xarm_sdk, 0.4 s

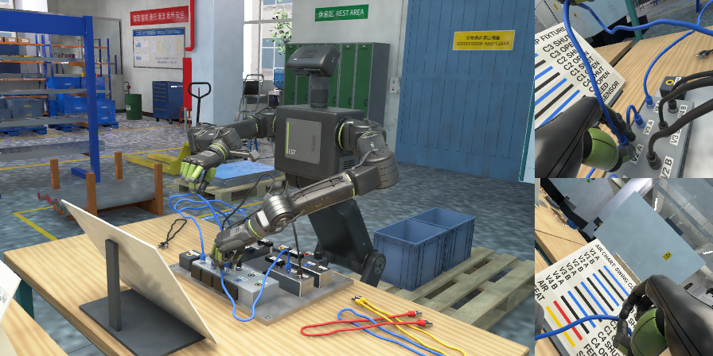R 639 105 275, 51 6 -86, 78 38 50, 0, tips 17 34 107, 20 49 108, 7 45 63, -10 43 56, -22 42 51. L 580 177 91, -8 -29 -95, -74 66 -14, 6, tips 15 -34 125, 24 -51 125, 7 -59 126, -10 -40 65, -22 -40 58. Base. Camera 1359 1123 612, -68 -70 -23, -72 69 3
right.set_servo_cartesian([638.7, 104.6, 274.6, 149.9, 8.4, 110.8])
right.set_gripper_position(0)
right.move_thumb(17.4, 34.3, 107.1)
right.move_index(19.9, 49.2, 108.1)
right.move_middle(6.5, 44.7, 63.0)
right.move_ring(-10.0, 43.2, 55.9)
right.move_little(-22.0, 41.6, 50.7)
left.set_servo_cartesian([580.1, 177.0, 91.0, -171.8, -15.5, -133.7])
left.set_gripper_position(50)
left.move_thumb(15.3, -34.1, 124.8)
left.move_index(23.8, -50.7, 125.0)
left.move_middle(6.6, -58.8, 126.4)
left.move_ring(-10.0, -40.0, 64.7)
left.move_little(-21.7, -39.6, 58.5)
base.move(0.0, 0.0, 0.0)

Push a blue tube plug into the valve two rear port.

right.set_servo_cartesian([638.2, 104.3, 272.1, 150.0, 8.4, 110.8])
right.move_thumb(18.4, 42.4, 102.9)
right.move_index(20.9, 41.9, 102.9)
right.move_middle(6.5, 44.4, 63.2)
right.move_ring(-10.2, 43.4, 55.8)
right.move_little(-21.5, 41.2, 50.9)
left.set_servo_cartesian([579.7, 176.7, 87.2, -171.9, -15.5, -133.7])
left.set_gripper_position(0)
left.move_thumb(14.9, -37.5, 123.9)
left.move_index(23.7, -50.3, 124.8)
left.move_middle(6.1, -54.6, 125.1)
left.move_ring(-10.0, -40.4, 64.3)
left.move_little(-21.5, -39.6, 58.6)
base.move(0.1, 0.0, 0.0)
